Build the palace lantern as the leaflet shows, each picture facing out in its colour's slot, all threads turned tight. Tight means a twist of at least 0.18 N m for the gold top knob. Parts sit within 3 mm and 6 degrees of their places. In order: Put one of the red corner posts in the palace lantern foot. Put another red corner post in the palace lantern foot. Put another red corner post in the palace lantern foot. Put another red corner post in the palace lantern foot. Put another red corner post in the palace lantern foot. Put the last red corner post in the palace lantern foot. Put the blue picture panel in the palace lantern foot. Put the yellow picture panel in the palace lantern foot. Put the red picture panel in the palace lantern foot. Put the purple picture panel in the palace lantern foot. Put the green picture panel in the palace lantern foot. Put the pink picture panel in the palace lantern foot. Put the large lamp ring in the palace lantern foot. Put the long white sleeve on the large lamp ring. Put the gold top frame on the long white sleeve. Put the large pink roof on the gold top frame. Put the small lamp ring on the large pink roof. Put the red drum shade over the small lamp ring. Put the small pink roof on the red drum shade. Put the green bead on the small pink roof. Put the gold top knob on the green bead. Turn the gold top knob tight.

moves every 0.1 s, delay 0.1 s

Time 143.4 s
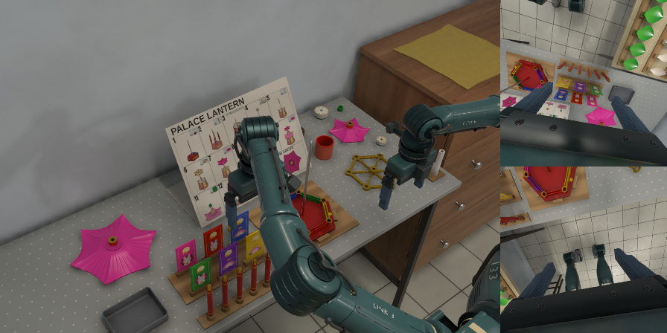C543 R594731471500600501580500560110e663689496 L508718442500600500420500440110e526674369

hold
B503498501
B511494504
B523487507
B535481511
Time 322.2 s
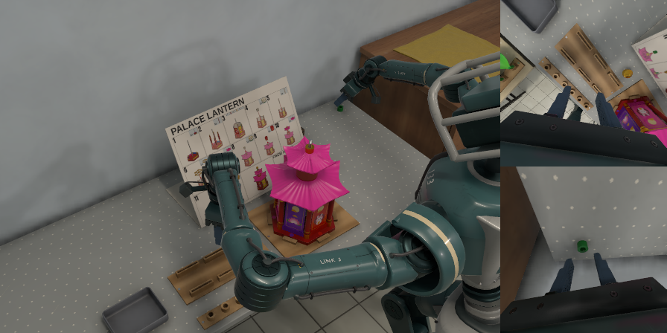C543 R585788643462586533436501423038e651719568 L490756460500600499532501595047e510700387

hold
hold
R499506499500500501500
R498512499499499501500
R498515499
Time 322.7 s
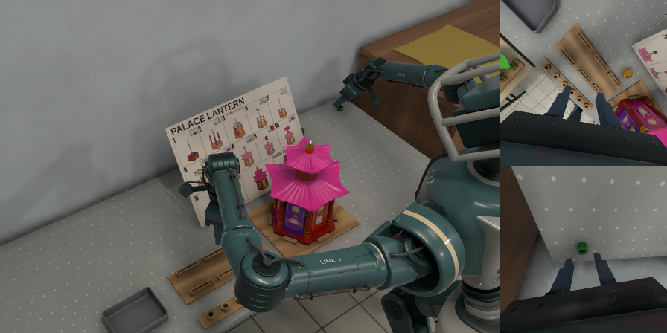C543 R585790643461586533436501423038e650720568 L490756460500600499532501595047e510700387

R499513500
R500508500
hold
hold
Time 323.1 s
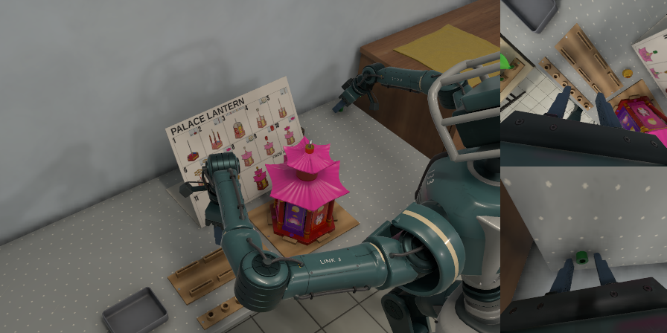C543 R585795643461586532437500423038e648724567 L490756460500600499532501595047e510700387

R500500500500500500461
hold
hold
hold
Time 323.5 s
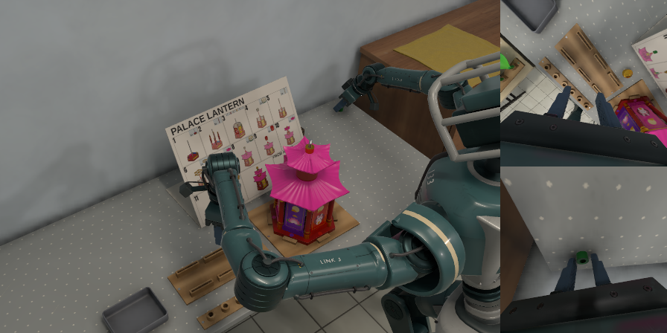C543 R585795643461586532437500423023e648724567 L490756460500600499532501595047e510700387

hold
hold
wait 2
R500493500
R500485500
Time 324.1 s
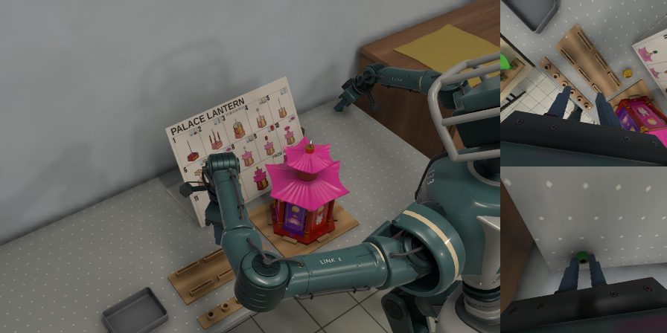C543 R585794643461586532437500423020e648724567 L490756460500600499532501595047e510700387

R498473496
R495466487
R491462473
R486464459
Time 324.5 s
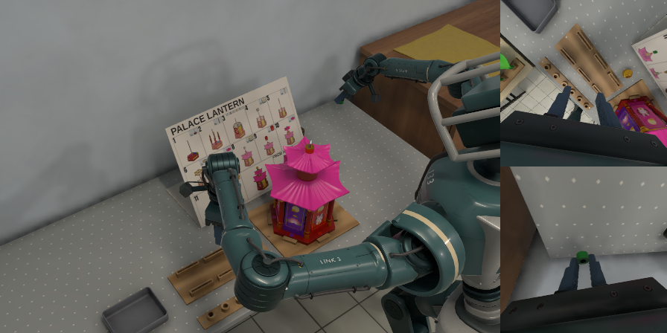C543 R583783639461586532436500423020e653716569 L490756460500600499532501595047e510700387

R483467449
R482469445
R482470444e509476497
R481470444e507484497
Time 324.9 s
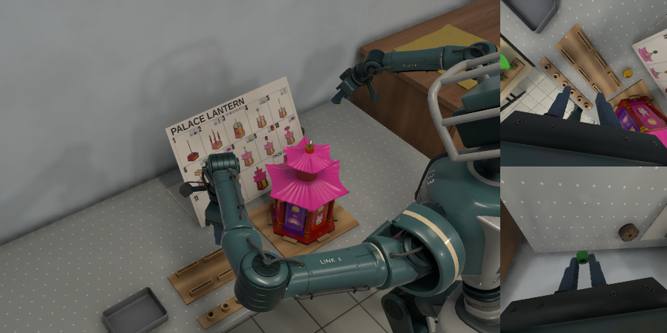C543 R576769618461586533437500423020e661701569 L490756460500600499532501595047e510700387

R481470444
R481470444
R481469443
R482470444
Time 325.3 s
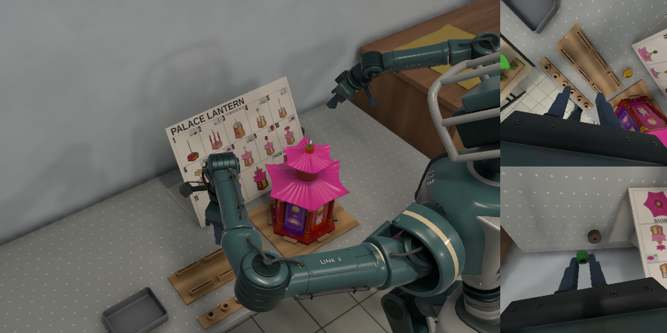C543 R568756595461586533436500423020e662693567 L490756460500600499532501595047e510700387

R482469444
R482469445e481475489
R482469445e478474486
R483469445e476475484
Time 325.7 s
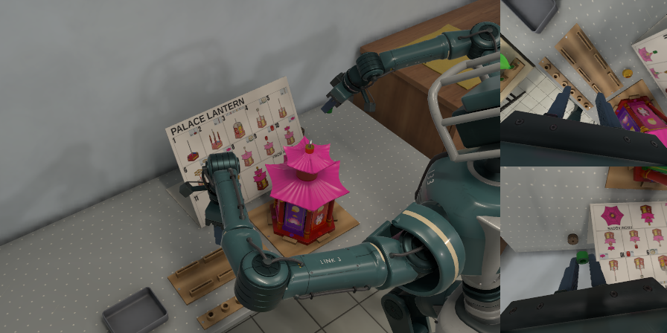C543 R561743571461586533436500423020e656683564 L490756460500600499532501595047e510700387

R483469445
R483468445
R483469445500500500500
R483470445
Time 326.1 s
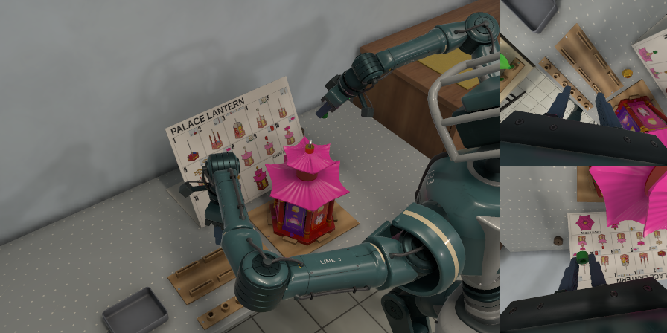C543 R553730548461586533436500423020e646673556 L490756460500600499532501595047e510700387

R482470444e472477470
R483472445
R484476449
R486482455
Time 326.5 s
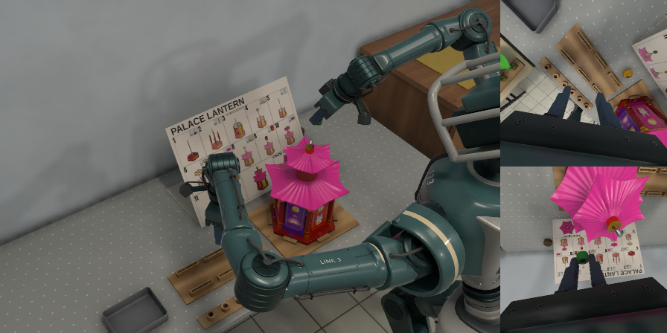C543 R546718525461586533436500423020e634664544 L490756460500600499532501595047e510700387

R489490465
R492497476
R496505487
R499509496
